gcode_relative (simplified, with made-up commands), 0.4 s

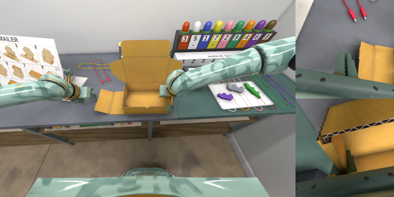R 513 -108 31, 43 1 -90, -2 100 0, 9. L 508 297 35, 50 -11 -86, -6 -99 9, 4. Base. Head 0 54. Camera 179 0 470, 58 0 -81, 0 -100 0

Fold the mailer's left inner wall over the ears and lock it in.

T1 G91 G1 X-1.5 Y-0.7 Z-0.4 A0.0 B0.0 C0.0 S7.9
T2 G91 G1 X0.0 Y0.0 Z0.0 A0.0 B0.0 C0.0 S7.0
